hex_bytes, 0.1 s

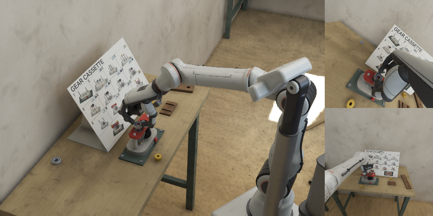R -100 1123 1327, -2 100 0, -92 -2 39, 15, tips 24 40 155, 25 89 157, 9 63 92, -14 60 82, -31 58 74. Base. Camera 1246, 0 62 79, 100 1 0

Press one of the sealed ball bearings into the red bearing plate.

7FF80082E800800800FFF800800800800800800800800800800800800800800800800800800
